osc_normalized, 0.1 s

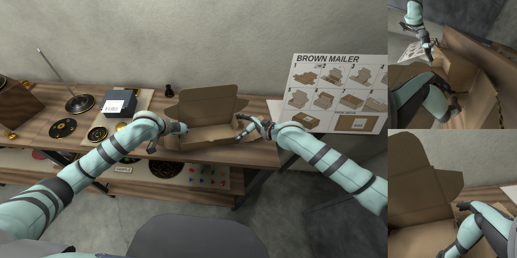R 510 -113 49, -1 83 -55, 98 -10 -17, 81, tips 14 -26 94, 20 107 94, 3 112 99. L 482 108 33, 51 12 -85, -23 97 0, 0, tips 15 -31 90, 16 -42 91, 6 -38 52. Base. Head 6 50. Camera 98 8 579, 59 7 -80, 10 -99 -1

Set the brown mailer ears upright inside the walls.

[0.003, 0.013, 0.000, 0.000, 0.000, 0.028, -1.00, 0.000, 0.000, 0.000, 0.000, 0.000, 0.000, 0.000, 0.000, 0.000, 0.000, 0.000, 0.000, 0.000, 0.000, 0.000, 1.00, 0.000, 0.000, 0.000, 0.000, 0.000, 0.000, 0.000, 0.000, 0.000, 0.000, 0.000, 0.000, 0.000, 0.000]
